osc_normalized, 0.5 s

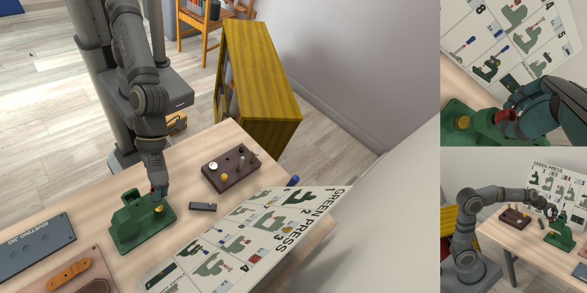R 519 -165 161, -7 -24 -97, 96 -27 0, 15, tips 13 26 104, 21 53 106, 6 54 105. Base. Camera 764 -235 672, -41 44 -80, 61 78 12

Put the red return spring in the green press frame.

[-0.009, -0.002, -0.025, 0.037, -0.072, 0.001, 0.99, 0.000, 0.000, 0.000, 0.000, 0.000, 0.000, 0.000, 0.000, 0.000, 0.000, 0.000, 0.000]
